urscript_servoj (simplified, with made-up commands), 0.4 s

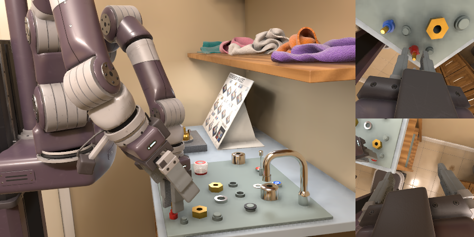R joints 68 5 21 126 52 44 -137, 276 -393 187, 50 23 -83, 43 -90 1, 94. L joints -58 44 13 91 0 32 89, 289 -185 45, 0 0 -100, 52 -85 0, 29. Torso joints 723. Base. Camera 230 -970 423, 10 97 -21, 99 -12 -6
right: servoj([1.1867, 0.0811, 0.3593, 2.1930, 0.9150, 0.7731, -2.3889])
right: rq_move(0)
left: servoj([-1.0188, 0.7628, 0.2320, 1.5796, 0.0065, 0.5657, 1.5605])
left: rq_move(177)
set_torso([0.723])
set_base([0.000, 0.000, 0.0000])

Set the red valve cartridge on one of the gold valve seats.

left: servoj([-1.0232, 0.7617, 0.2321, 1.5802, -0.0096, 0.5652, 1.5785])
left: rq_move(255)
